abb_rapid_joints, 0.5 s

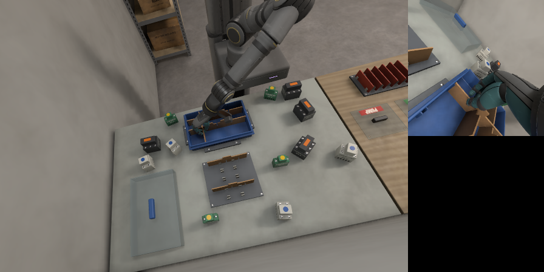R joints -36 49 -70 128 44 15 26, 363 -255 59, 2 -2 -100, 10 -100 2, 5, tips 13 30 105, 18 48 106, 3 47 105. Torso joints 536. Base. Camera 781 -211 773, -48 -5 -87, 19 97 -17
MoveAbsJ [-35.8,48.7,-70.2,128.2,43.8,15.3,26.0], vmax, fine, tool0;
g_MoveTo 4.9;
Set_thumb [12.6,30.0,105.2];
Set_index [17.9,48.1,105.9];
Set_middle [2.7,46.8,105.2];
Set_torso [535.6];
Set_base [0.0,0.0,0.0];

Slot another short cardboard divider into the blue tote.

MoveAbsJ [-39.3,38.8,-74.0,124.4,36.6,16.7,15.8], vmax, fine, tool0;
g_MoveTo 18.7;
Set_thumb [12.6,23.4,104.2];
Set_index [17.9,55.1,105.9];
Set_middle [3.7,54.9,105.1];
